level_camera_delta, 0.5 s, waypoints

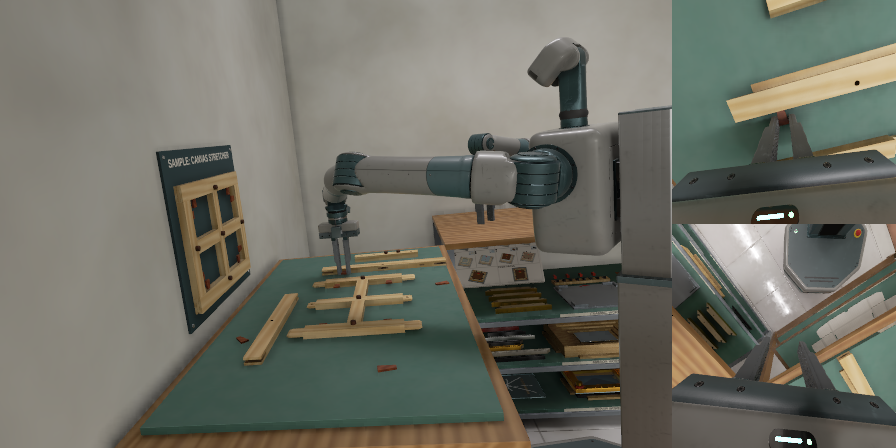R 484 340 1680, 0 100 0, -76 0 -65, 52. L -25 441 1591, 0 100 0, 97 -1 -23, 19. Base. Camera 1314, -2 17 98, 99 12 0

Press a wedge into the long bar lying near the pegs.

R500500500500501499500 L502503517500500501481 B500500501
